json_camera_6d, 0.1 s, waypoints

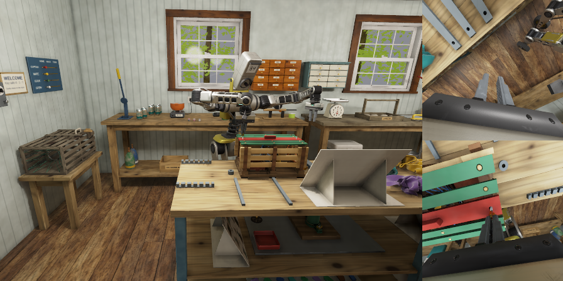R 192 -52 1377, -3 85 53, -100 0 -5, 3. L 729 -151 1652, -1 96 28, -68 -22 70, 19. Base. Camera 1403, 1 -96 -28
{"right": {"position": [0.192, -0.052, 1.377], "rotation": [0.038, 0.531, -0.847, -0.999, -0.001, -0.045], "gripper": 0.003}, "left": {"position": [0.729, -0.151, 1.652], "rotation": [-0.735, 0.183, -0.653, -0.678, -0.218, 0.702], "gripper": 0.019}, "base": [0.000, 0.000, 0.000]}

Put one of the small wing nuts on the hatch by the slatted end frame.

{"right": {"position": [0.192, -0.049, 1.373], "rotation": [0.037, 0.520, -0.853, -0.999, -0.003, -0.046], "gripper": 0.000}, "left": {"position": [0.728, -0.151, 1.652], "rotation": [-0.736, 0.180, -0.653, -0.677, -0.218, 0.703], "gripper": 0.019}, "base": [0.000, 0.000, -0.001]}
